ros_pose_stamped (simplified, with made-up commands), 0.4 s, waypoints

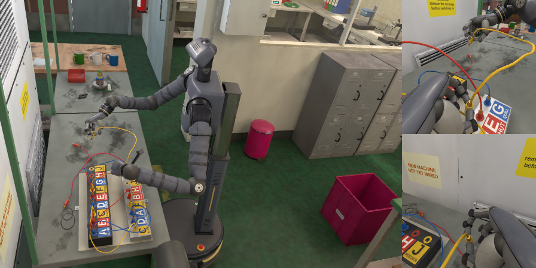R 598 74 159, -6 57 -82, 94 31 15, 0, tips 15 36 105, 27 55 107, 7 45 63, -10 43 56, -22 41 51. L 410 272 120, -23 -59 -77, -88 47 -9, 2, tips 18 -34 107, 19 -57 109, 6 -45 63, -10 -43 56, -22 -42 51. Base. Camera 300 1572 1237, -15 -82 -55, -99 9 14
right_pose: {position: {x: 0.5981, y: 0.0736, z: 0.1591}, orientation: {x: -0.540, y: -0.786, z: -0.229, w: 0.195}}
right_gripper: {position: 0.0000}
right_thumb: {thumb_x: 0.0155, thumb_y: 0.0358, thumb_z: 0.1049}
right_index: {index_x: 0.0271, index_y: 0.0551, index_z: 0.1075}
right_middle: {middle_x: 0.0066, middle_y: 0.0453, middle_z: 0.0629}
right_ring: {ring_x: -0.0100, ring_y: 0.0433, ring_z: 0.0557}
right_little: {little_x: -0.0216, little_y: 0.0414, little_z: 0.0511}
left_pose: {position: {x: 0.4099, y: 0.2723, z: 0.1200}, orientation: {x: 0.471, y: -0.814, z: 0.212, w: 0.265}}
left_gripper: {position: 0.0019}
left_thumb: {thumb_x: 0.0176, thumb_y: -0.0340, thumb_z: 0.1069}
left_index: {index_x: 0.0188, index_y: -0.0570, index_z: 0.1089}
left_middle: {middle_x: 0.0064, middle_y: -0.0448, middle_z: 0.0625}
left_ring: {ring_x: -0.0101, ring_y: -0.0427, ring_z: 0.0560}
left_little: {little_x: -0.0218, little_y: -0.0417, little_z: 0.0505}
base: {forward: 0.0000, left: 0.0000, turn_left: 0.000}

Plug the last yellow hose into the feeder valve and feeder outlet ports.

right_pose: {position: {x: 0.5901, y: 0.1054, z: 0.1541}, orientation: {x: -0.523, y: -0.777, z: -0.246, w: 0.247}}
right_thumb: {thumb_x: 0.0200, thumb_y: 0.0463, thumb_z: 0.1000}
right_index: {index_x: 0.0214, index_y: 0.0457, index_z: 0.1011}
right_middle: {middle_x: 0.0066, middle_y: 0.0449, middle_z: 0.0628}
right_ring: {ring_x: -0.0103, ring_y: 0.0428, ring_z: 0.0558}
right_little: {little_x: -0.0211, little_y: 0.0412, little_z: 0.0514}
left_pose: {position: {x: 0.3978, y: 0.2764, z: 0.0710}, orientation: {x: 0.461, y: -0.812, z: 0.189, w: 0.305}}
left_gripper: {position: 0.0000}
left_thumb: {thumb_x: 0.0206, thumb_y: -0.0600, thumb_z: 0.0889}
left_index: {index_x: 0.0238, index_y: -0.0331, index_z: 0.0899}
left_middle: {middle_x: 0.0064, middle_y: -0.0449, middle_z: 0.0624}
left_ring: {ring_x: -0.0103, ring_y: -0.0427, ring_z: 0.0559}
left_little: {little_x: -0.0213, little_y: -0.0415, little_z: 0.0508}
